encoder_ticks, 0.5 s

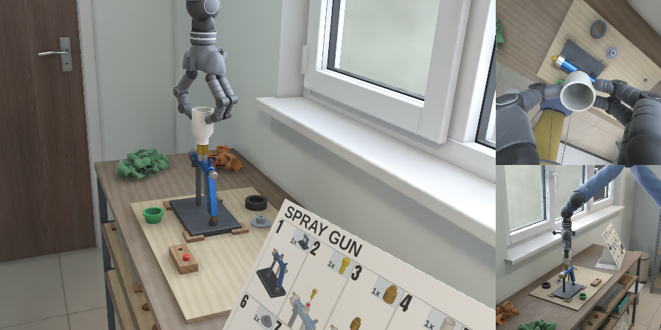R joints 139 9 -140 103 -42 39 -109, 760 -29 272, 0 0 -100, 31 -95 0, 47, tips 0 -38 162, 15 33 161, -15 32 161. Torso joints 603. Camera 152 -1059 603, 55 76 -35, 82 -58 3
3625,2151,452,3216,1573,2490,805,47,0,-38,162,15,33,161,-15,32,161,603

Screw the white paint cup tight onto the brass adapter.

3601,2174,492,3211,1519,2477,964,28,0,-25,156,15,22,157,-15,21,157,602
